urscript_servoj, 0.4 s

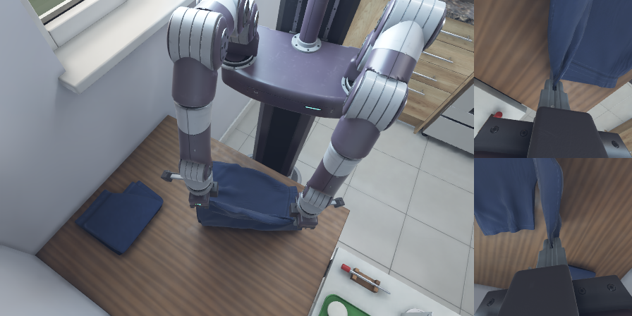R joints -5 51 13 102 1 14 -101, 441 -153 186, 0 0 -100, 96 27 0, 3. L joints -9 35 65 72 0 8 -65, 375 138 106, 0 0 -100, -96 -28 0, 4. Torso joints 880. Base. Camera 701 15 957, -49 -14 -86, -32 95 3
servoj([-0.0924, 0.8831, 0.2261, 1.7817, 0.0096, 0.2519, -1.7644]) # right
rq_move(247) # right
servoj([-0.1595, 0.6116, 1.1274, 1.2524, -0.0016, 0.1467, -1.1294]) # left
rq_move(244) # left
set_torso([0.880])
set_base([0.000, 0.000, 0.0000])

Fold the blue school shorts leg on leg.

servoj([-0.0864, 0.9466, 0.1825, 1.6657, 0.0052, 0.3451, -1.7650]) # right
rq_move(251) # right
servoj([-0.1465, 0.6870, 1.0519, 1.1653, -0.0028, 0.2312, -1.1412]) # left
rq_move(251) # left
set_base([-0.028, 0.000, -0.0001])
